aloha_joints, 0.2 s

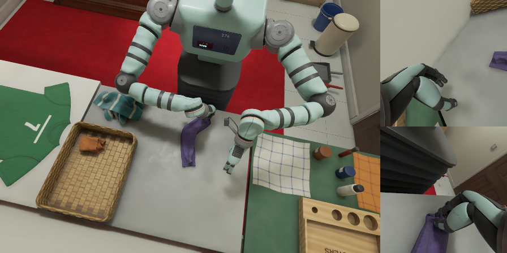R joints 68 31 -68 107 113 -80 -26, 323 36 16, 1 -1 -100, -64 77 -1, 0, tips 13 27 104, 20 40 105, 4 40 105. L joints 70 57 -56 111 75 -90 87, 553 148 112, 0 0 -100, -99 14 0, 40, tips 12 -13 105, 18 -65 106, 3 -66 106. Torso joints 203. Base. Camera 798 -2 883, -42 -3 -91, -20 98 6
[1.219, 0.991, -0.971, 1.936, 1.305, -1.571, 1.519, 0.49, 0.012, -0.013, 0.105, 0.018, -0.065, 0.106, 0.003, -0.066, 0.106, 1.180, 0.543, -1.189, 1.870, 1.977, -1.395, -0.458, 0.00, 0.013, 0.027, 0.104, 0.020, 0.040, 0.105, 0.004, 0.040, 0.105, 0.203, 0.000, 0.000, 0.000]

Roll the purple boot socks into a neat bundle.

[1.220, 0.992, -0.971, 1.938, 1.306, -1.573, 1.521, 0.50, 0.013, -0.013, 0.105, 0.018, -0.065, 0.106, 0.003, -0.066, 0.106, 1.218, 0.577, -1.161, 1.880, 2.053, -1.421, -0.467, 0.00, 0.015, 0.046, 0.098, 0.016, 0.027, 0.099, 0.004, 0.033, 0.102, 0.203, 0.000, 0.000, 0.000]
